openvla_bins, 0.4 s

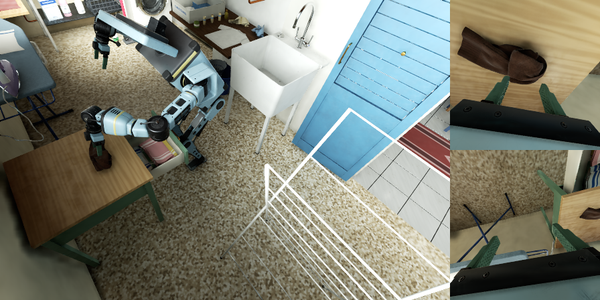R -754 -532 1337, -41 72 55, 63 66 -41, 110. L -662 -3 1148, -24 76 60, 62 59 -51, 63. Base. Camera 1806, 10 -58 -81

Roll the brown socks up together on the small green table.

128 128 128 128 128 128 255 143 149 118 168 106 145 171 128 128 128
